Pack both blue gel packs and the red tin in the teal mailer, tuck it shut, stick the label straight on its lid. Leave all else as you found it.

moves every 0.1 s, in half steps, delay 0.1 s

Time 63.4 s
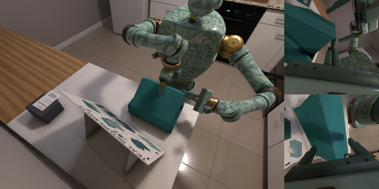C550 R531626368500600499550501587104e487588423 L550633368421511560533425558002e659634366

R500532500 L494508492466500518500
R500530500500500500477 L495508493467500517500
R497520495 L497504495480500511500
R492510491
R497506495
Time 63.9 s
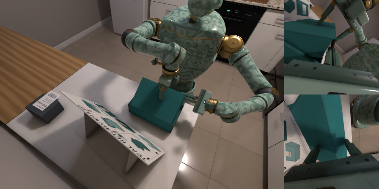C550 R531633367499600498550502586081e485593422 L549636366419514557542446573002e658636366

L500496500499498502524
L500496503
L503496505500500500500
L505494507
L510492506
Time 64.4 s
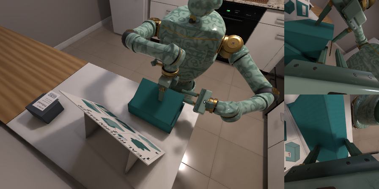C550 R530634366500600499550501586082e486594422 L549635367419514557542446573026e658636366

L537494487
L561498463497500500500
L534504445484498500500
L485510437470498498500
L459514434463500497500
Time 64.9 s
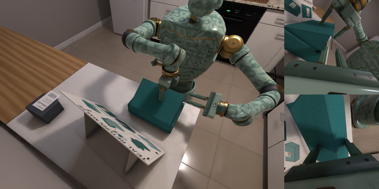C550 R531634367500600499550501586081e486594422 L556635359418518555541452577026e663633368

L458514432462500499500
L461512432462498499500
L459512434462498499474
L458512432462498499500
L459512431462496499500
